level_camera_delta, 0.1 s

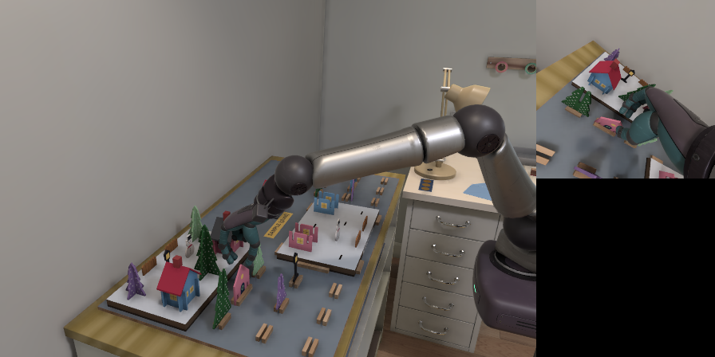R -61 522 784, 0 100 0, -92 0 39, 24, tips 15 28 125, 24 67 125, 6 66 125, -10 40 66, -21 39 59. Base. Camera 631, 0 39 92, 100 0 0

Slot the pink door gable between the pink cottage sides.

R500522502500500501492t500505500i500495500m500495500r500500500l500500500
